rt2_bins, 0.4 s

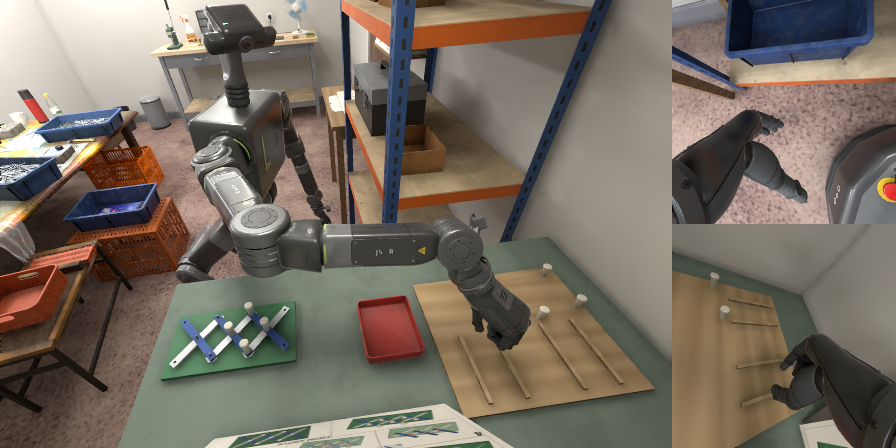R 648 -486 936, 0 0 -100, 91 -42 -1, 14, tips 15 26 124, 15 67 125, 6 44 74, -10 40 66, -22 39 60. L 103 399 348, -26 -48 -84, -57 -62 53, 96, tips 15 12 123, 21 -106 124, 4 -106 125, -13 -107 122, -28 -104 102. Base. Camera 436 -820 1472, -15 75 -65, 99 14 -6

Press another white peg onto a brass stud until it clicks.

0 128 128 128 128 128 128 219 128 128 128 128 128 128 128 128 128 128 128 128 128 128 128 128 128 128 128 128 128 0 128 128 128 128 128 128 128 128 128 128 128 128 128 128 128 177 110 158
